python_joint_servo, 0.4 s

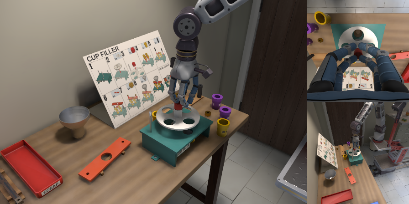R joints -29 18 110 0 52 -63, 726 237 192, 0 0 -100, -3 100 0, 3, tips 19 -10 146, 18 9 147, -18 10 146, -18 -10 146. Torso joints 374. Base. Camera 305 836 657, 57 -62 -55, -74 -68 -1
arm.servo_j([-0.504, 0.317, 1.919, -0.005, 0.904, -1.092])
arm.gripper.move(0.003)
arm.move_thumb(0.019, -0.010, 0.146)
arm.move_index(0.018, 0.009, 0.147)
arm.move_middle(-0.018, 0.010, 0.146)
arm.move_ring(-0.018, -0.010, 0.146)
torso.move(0.374)
base.move(0.000, 0.000, 0.000)

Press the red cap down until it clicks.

arm.servo_j([-0.504, 0.339, 1.935, -0.005, 0.867, -1.092])
arm.gripper.move(0.004)
arm.move_ring(-0.018, -0.010, 0.147)
